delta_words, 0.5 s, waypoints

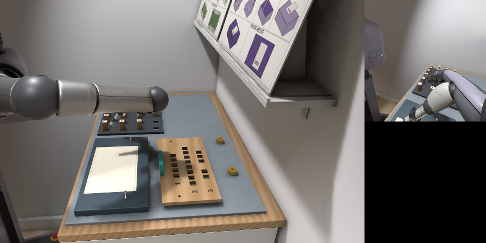R -203 410 811, -71 70 5, -7 -14 99, 81, tips 13 -10 103, 18 89 104, 3 90 105, -11 90 102. Base. Camera 552, 1 47 88, 100 -3 0

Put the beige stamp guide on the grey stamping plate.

R right 48 up 18 near 98 tipnear 1 cw 1 tipright 36 B500500500
